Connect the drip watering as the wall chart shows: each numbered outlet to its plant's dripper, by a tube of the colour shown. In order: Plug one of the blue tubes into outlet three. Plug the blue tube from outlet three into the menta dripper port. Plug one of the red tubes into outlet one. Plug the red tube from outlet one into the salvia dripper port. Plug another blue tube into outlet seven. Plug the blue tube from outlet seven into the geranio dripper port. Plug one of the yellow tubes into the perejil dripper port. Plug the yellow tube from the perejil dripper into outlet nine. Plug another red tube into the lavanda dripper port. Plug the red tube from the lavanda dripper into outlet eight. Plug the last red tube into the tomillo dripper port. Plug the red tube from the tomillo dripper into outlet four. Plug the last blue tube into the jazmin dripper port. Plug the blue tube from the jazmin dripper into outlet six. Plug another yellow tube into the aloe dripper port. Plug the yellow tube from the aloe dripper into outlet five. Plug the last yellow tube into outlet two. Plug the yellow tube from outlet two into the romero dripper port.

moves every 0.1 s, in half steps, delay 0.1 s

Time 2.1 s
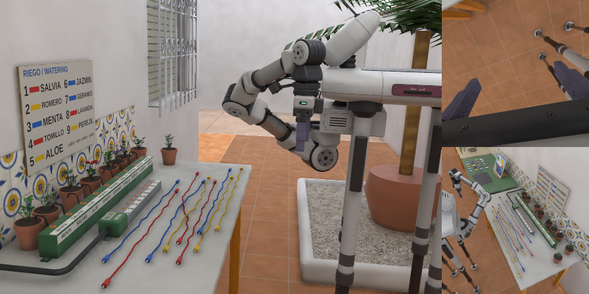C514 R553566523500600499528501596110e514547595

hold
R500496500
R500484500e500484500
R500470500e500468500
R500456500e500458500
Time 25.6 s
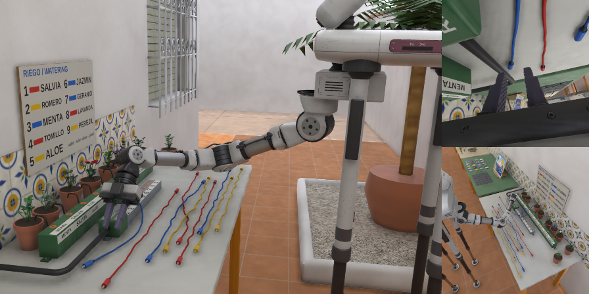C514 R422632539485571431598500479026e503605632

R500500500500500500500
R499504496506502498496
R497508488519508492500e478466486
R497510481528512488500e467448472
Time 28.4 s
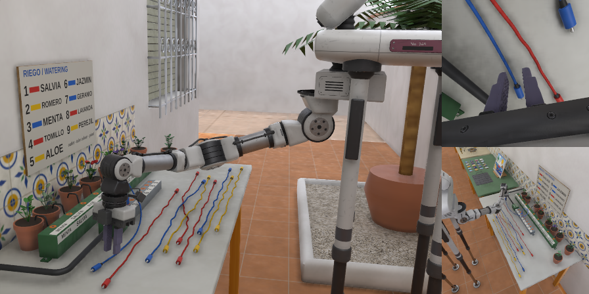C514 R427641521490598483587500450022e493595596

R493490500471500517500e522560555
R494490499468500517500e524554554
R494490499466500518500e526552553
R496490498467500519500
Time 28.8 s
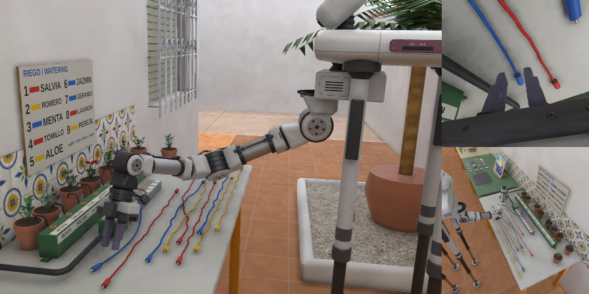C514 R425639521479590463587500450026e498607607

R496490498469500518500
R494488499468500517500
R494488499468500517500
R496488501474500515500
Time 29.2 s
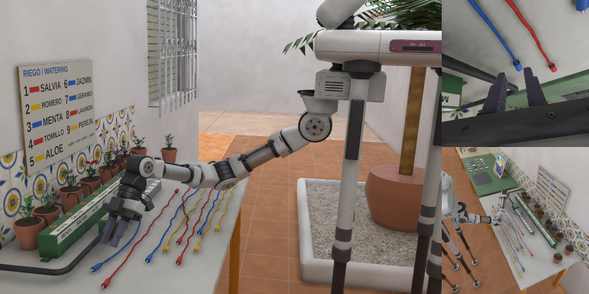C514 R424636522466574442586500449026e506619615

R497494499487500509500
hold
hold
hold
R500464500e487480506
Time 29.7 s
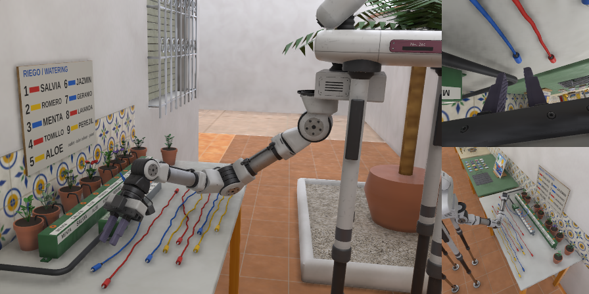C514 R424636522464571439586500449026e508621616

R500428500e476464507
R500412500e473460503
R502416499e473460499
R500416500e475462495
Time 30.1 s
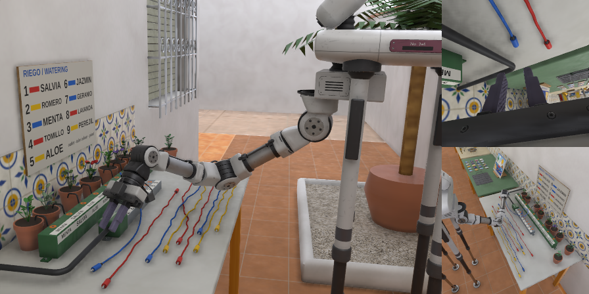C514 R424621521464571439586500449026e503613617

R500420500e479470487
R498450501e488484486
R499484498
hold
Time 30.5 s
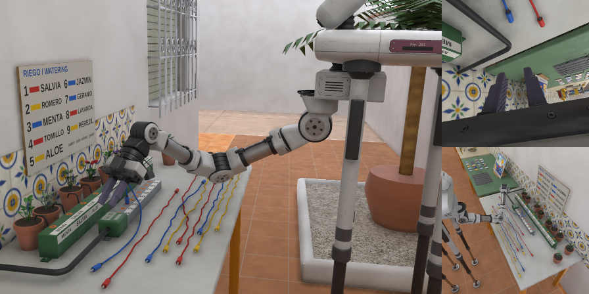C514 R424607521464571439586500450026e500609615

hold
hold
R502500496500496500500
R507500488499492503500e494486509
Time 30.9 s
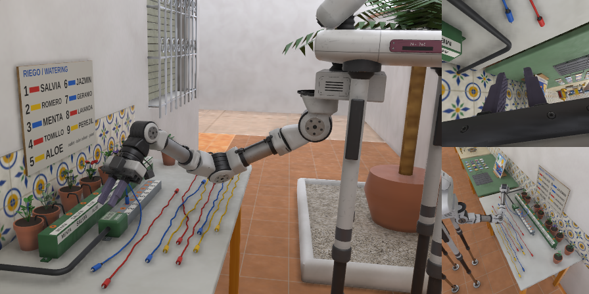C514 R424608521465571438587500451026e500609614

R513500479499484503500e489472519
R518504473501478504500e486462526
R523514473501474504500e485452532
R522524483499474503500e485444539
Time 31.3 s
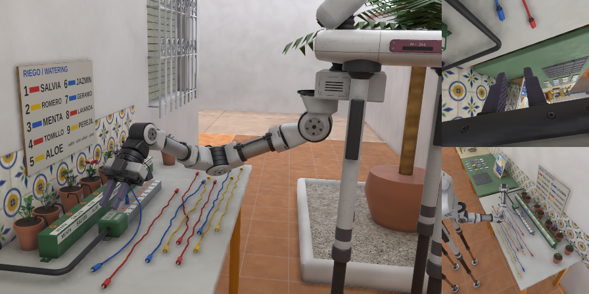C514 R428609515472570434593503464026e497601620

R517532496499476498500e488440544
R509542513498482497500e491434547
R498548533499488496500e494430549
R487548549e499436546
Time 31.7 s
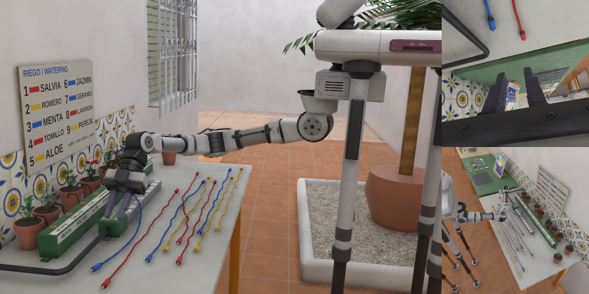C514 R430617517482570431597502477026e495587629

R480544559501502497500e504446543
R477538559501506497500e503450534
R478528550501506497500e505464526
R484516534501504497500e502474513
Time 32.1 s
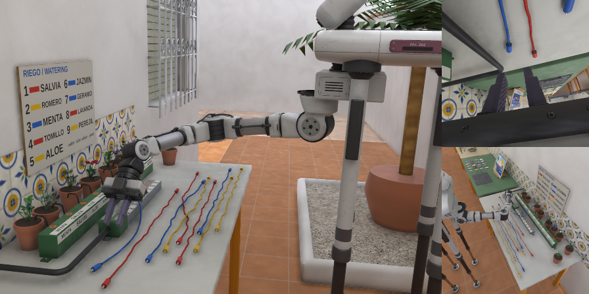C514 R425626530482570431597500474026e496577637

R494508516e501488504
Re501498502
hold
hold
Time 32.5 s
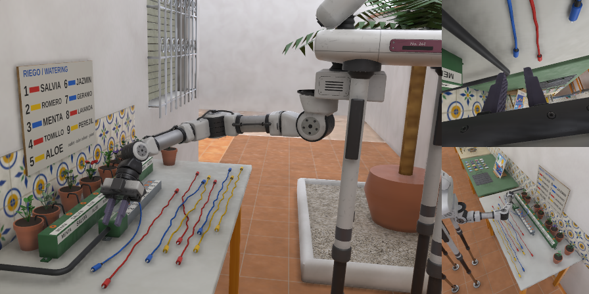C514 R425627531482571431597500474026e496575638

R494518477
R490536456
R489546445
R489544447
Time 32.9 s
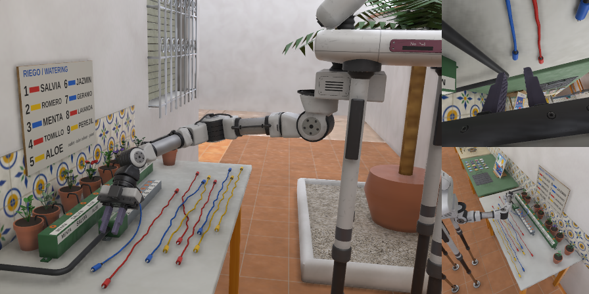C514 R423633523482571431597499474026e493579630

R490542449
R488542450501502502500
R490540456
R491538465
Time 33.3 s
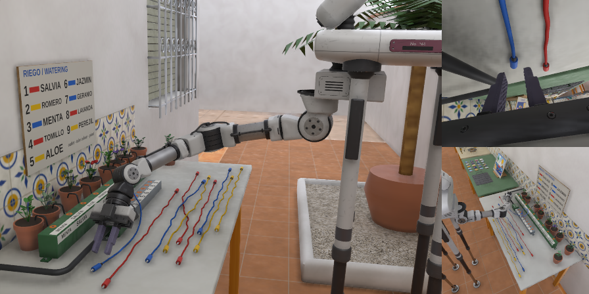C514 R420642513482571432596500474026e491585619

R492532477
R496526486
R498516494
hold
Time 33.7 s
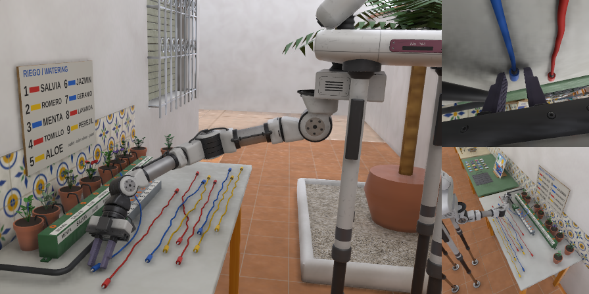C514 R419648509481571432596500473026e491589614

hold
R500502500500498500474
hold
hold
hold
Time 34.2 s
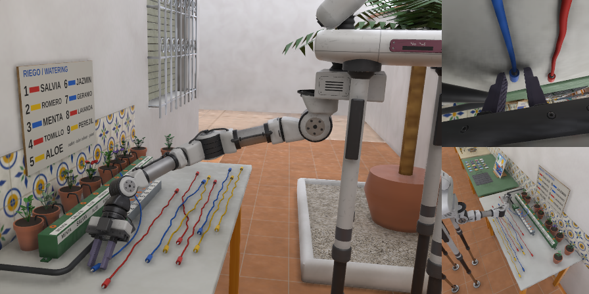C514 R419648509482571432597500474026e492589613

hold
hold
hold
hold
hold
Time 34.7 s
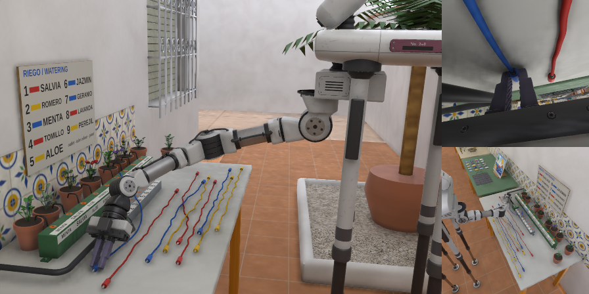C514 R419648510482571432597500474012e492589614

hold
R500476500504496499500
R501450504511490498500
R501430509517482496500
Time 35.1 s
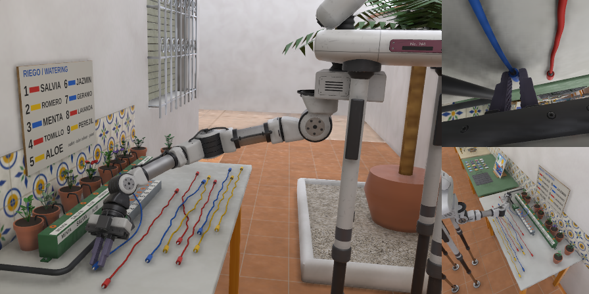C514 R419643510484573434597500478013e491585613

R503428515521476496500
R509426518524474496500
R516430521525472498500
R521434524526472499500
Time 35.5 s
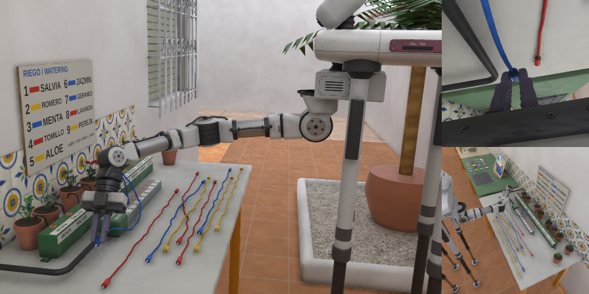C514 R422625514499585447600501499013e488574608

R522438529526472499500
R514444532526472502500
R507448532526472502500e502446467
R499452534527472504500
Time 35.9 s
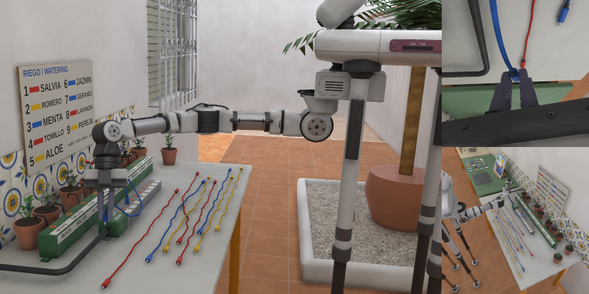C514 R425614521507594465598501520013e488562603

R494454535525472505500
R493460536524472508500
R490466536524472508500
R484470534526472509500
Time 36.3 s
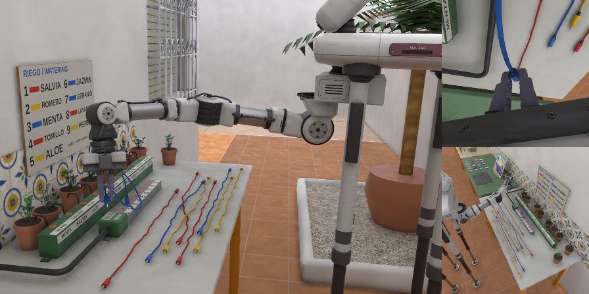C514 R423605529507598484591500541013e489555595

R480474535524472511500
R479478533522472512500
R476482533521472513500
R473488532522472514500
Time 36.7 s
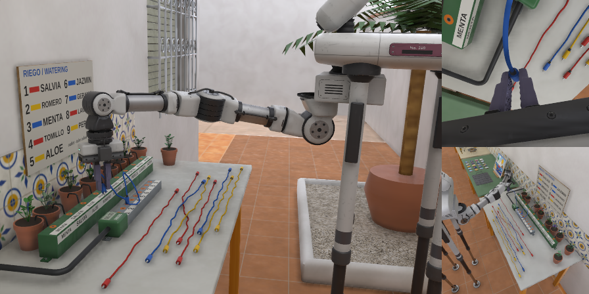C514 R418601536499600501581500559013e490551590

R470490530521472517500
R468494524519472518500e502484499
R467500522518472517500e503484501
R465504519517472518500e501490504
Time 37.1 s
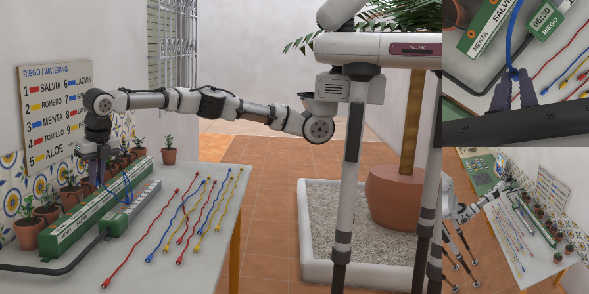C514 R412600541486598513568500573013e491548589

R460508515516472521500
R456512510514472522500
R453516502513470520500
R452520496512472521500
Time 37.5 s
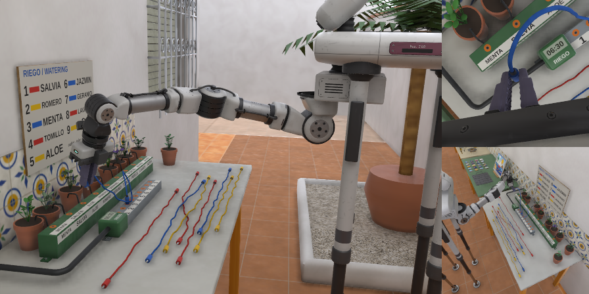C514 R403602543468593519551500586013e491549590

R451524492513472523500
R452528486511472524500
R454532485508470523500
R457536486507470524500
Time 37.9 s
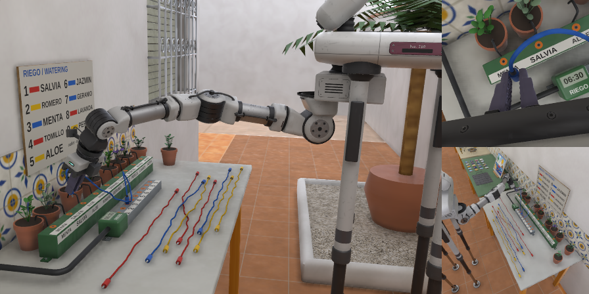C514 R391609540447583516529500596013e490553590

R461540488505472526500
R464544490504474524500e496514519
R469546494503476522500
R475544495503482515500
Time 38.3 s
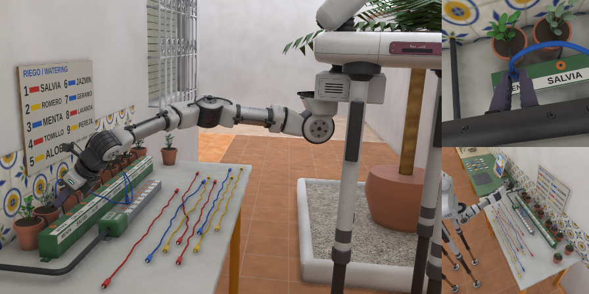C514 R384618538433573509512500599013e489557594

R480540499501490509500
R487524499
hold
R500498500
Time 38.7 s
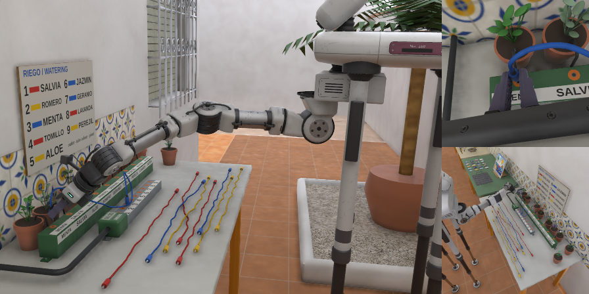C514 R382623538429571506508500600013e488561593

hold
hold
hold
R500512500
R502524499
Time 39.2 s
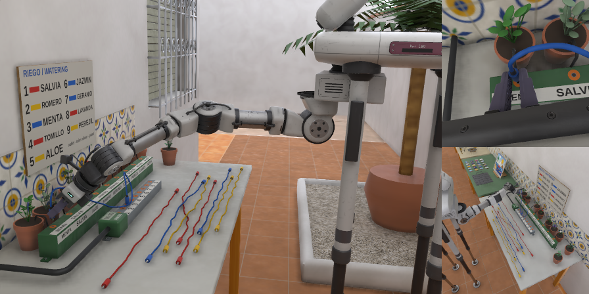C514 R382624538429571506508500600013e488562593

R502526499
R500520500
R500518500
R500520500
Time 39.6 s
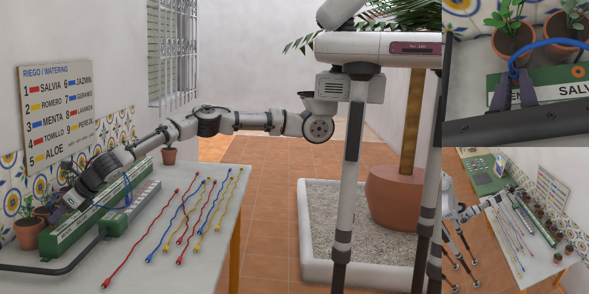C514 R382628538429571506508500600013e488564593

R500524500
R500528500
R500528500
R500524500
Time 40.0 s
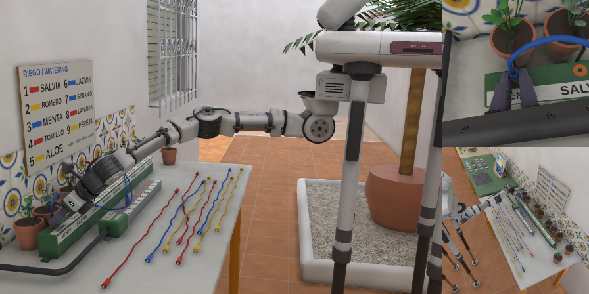C514 R382630538428570506508500600013e488566592

R500508500e501494494
R500500500
R500498500
hold
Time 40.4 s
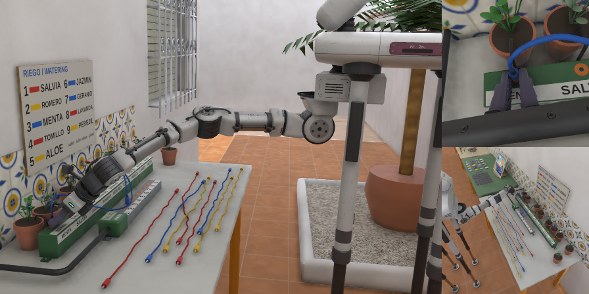C514 R382630538429570506508500600013e488564592

hold
hold
R500498500500500500510
hold
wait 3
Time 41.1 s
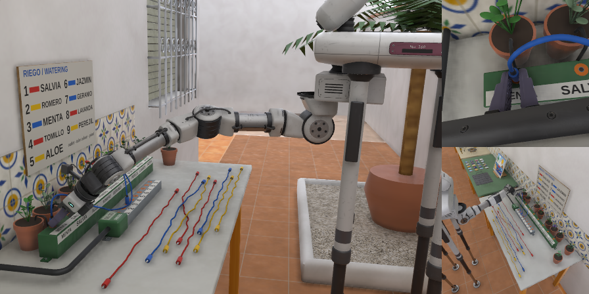C514 R382630538429571506508500600023e488564592

hold
hold
hold
R521480498
R539460498499498498500
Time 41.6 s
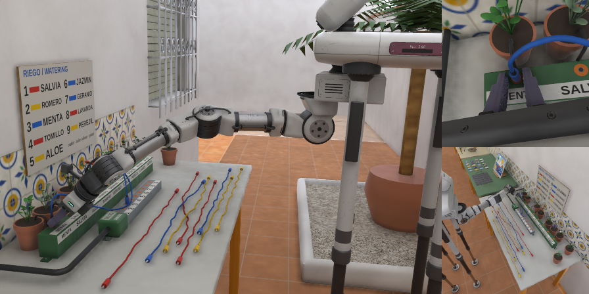C514 R383628538429571506508500600023e488562594

R544450502501494494500
R539452505501490490503
R532454512501484483500
R528454520501478476500e507464546
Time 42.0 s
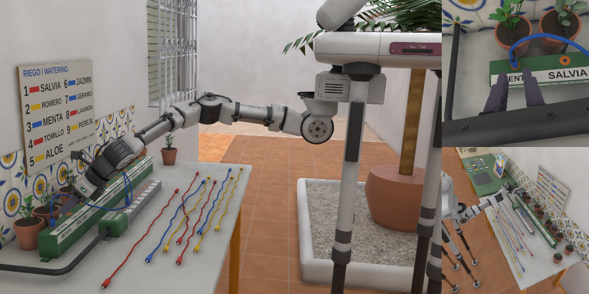C514 R392618539434575501500499600023e489553604

R530454530501476473500e509468549
R534458540503474472500e509476554
R537466552504474471500e512482557
R541470562504474471500e512486557
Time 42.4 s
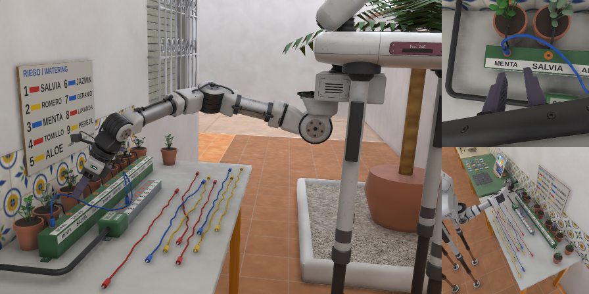C514 R399609547451587492482499598026e491547615

R544474569504474471500e514488558
R548476576507474471500
R551482584510474472500
R553486590511472473500e519492554
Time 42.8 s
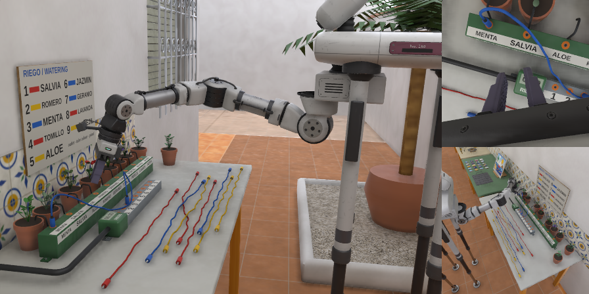C514 R409603563471595489463499593026e495544628

R553492594511472473500e520492552
R556494598511474473500e522492550
R556500602514474474500e522494548
R556504602515474476500e526492545
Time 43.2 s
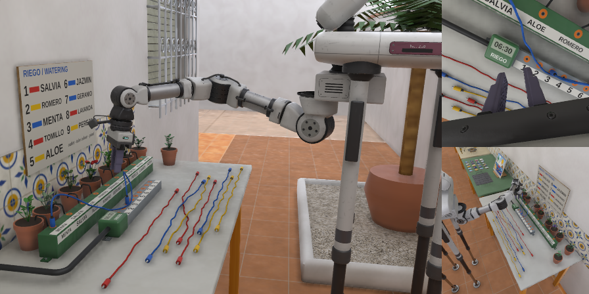C514 R421602584491599494445500583026e500542639

R556508602516474477500e524494544
R556512605519474478500e526494543
R556516605519474478500e526492538
R554520603519474478500e526494535
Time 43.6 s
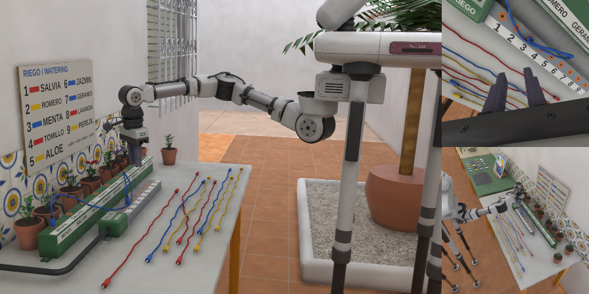C514 R432605606506600507430499571026e506541649

R552524600520474479500e525498534
R549528599521474481500e524498532
R548532593522474483500e523494528
R544536588523474484500
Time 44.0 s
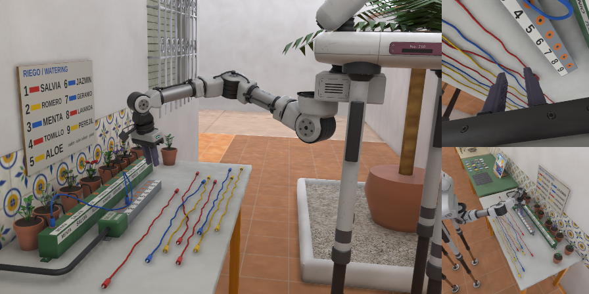C514 R444612630517595527416500554026e511540656

R540540582524474486500
R538544575524474486500
R534548566526474488500e507504510
R529550558527474489500e502502503
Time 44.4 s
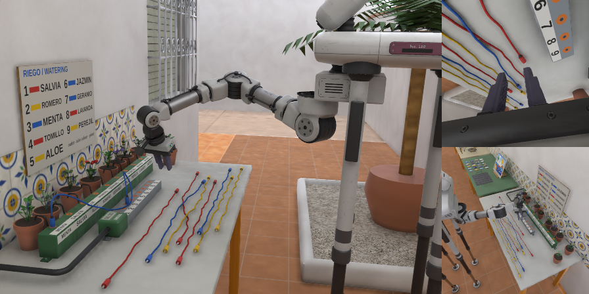C514 R452622646518586548407499536026e515541660

R522554548525474491500e494510499
R518558538525474491500e489516495
R513562530526474492500e483520489
R510558522526476495500
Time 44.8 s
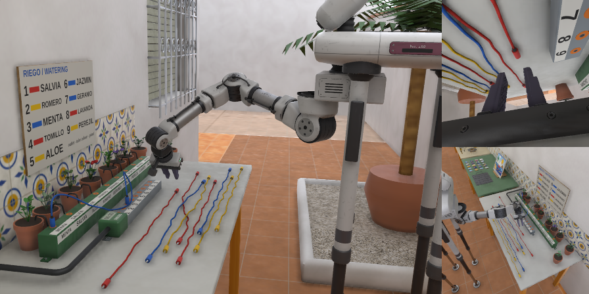C514 R455633653513576564402500520026e513544659

R505536511515484497500
R502512503
hold
hold
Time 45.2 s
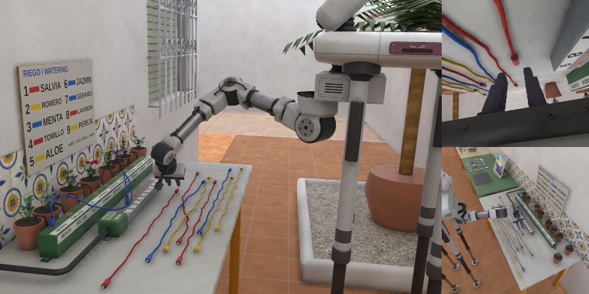C514 R456638654509571570401500513026e511546658

R502516521501502502500
R503534541
R506538544500504500500
R505534533
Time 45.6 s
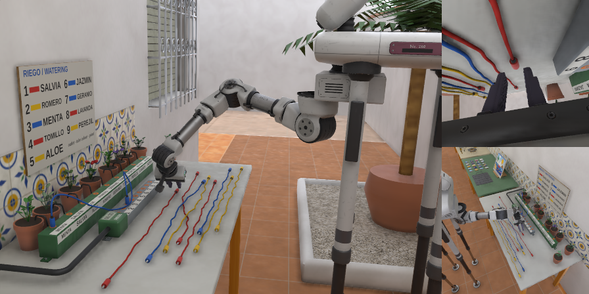C514 R457644662511571570401500515026e512550661

R502530521e506524513
R502526513e509534518
R502516506
R501506502
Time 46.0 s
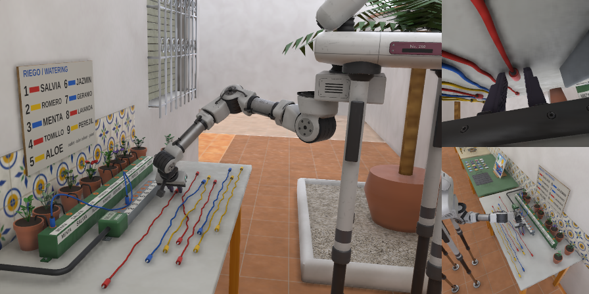C514 R457648664510571570401500515025e513556664

hold
hold
R500502500499500498474
hold
R500502500500500500500
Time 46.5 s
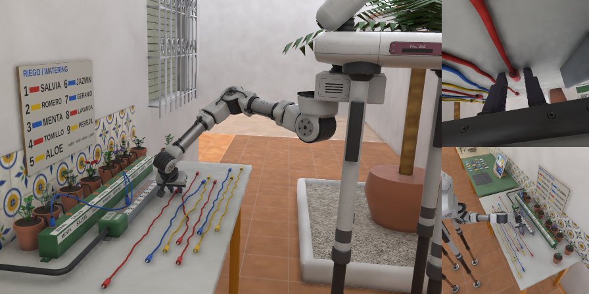C514 R457648664510571570401500515019e513556664

hold
hold
hold
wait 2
R499482496496504501500
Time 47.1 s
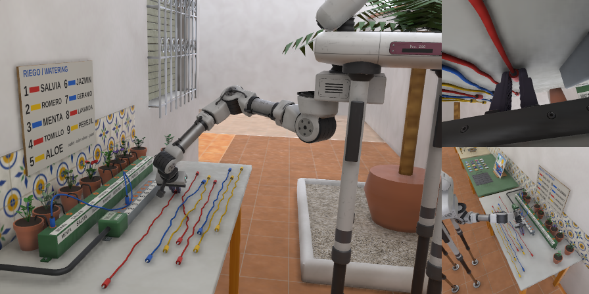C514 R457648664510571570401500515012e513556664

R496460491489510502500
R490446485482516505500
R487446477476522507500
R484450470473524506500
